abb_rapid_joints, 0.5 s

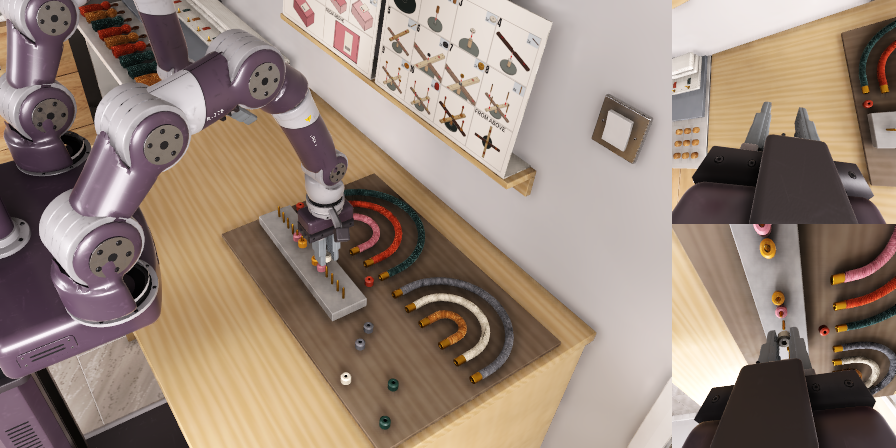R joints -12 40 29 87 0 24 -78, 461 -103 98, 1 0 -100, 100 0 1, 18. L joints 15 21 32 119 0 -35 -34, 483 300 203, 67 18 -72, -18 -90 -39, 36. Torso joints 766. Base. Camera 36 -864 973, 37 64 -67, 86 -51 0
T_ROB_R: MoveAbsJ [-12.1,40.3,28.8,86.7,-0.1,23.7,-78.0], vmax, fine, tool0;
T_ROB_R: g_MoveTo 18.0;
T_ROB_L: MoveAbsJ [14.7,20.9,31.8,118.6,0.0,-35.5,-34.4], vmax, fine, tool0;
T_ROB_L: g_MoveTo 35.7;
Set_torso [765.6];
Set_base [0.0,0.0,0.0];

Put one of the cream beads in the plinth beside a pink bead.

T_ROB_R: MoveAbsJ [-12.0,41.9,29.1,85.8,-0.1,22.7,-78.1], vmax, fine, tool0;
T_ROB_R: g_MoveTo 12.1;
Set_base [0.1,0.1,0.0];
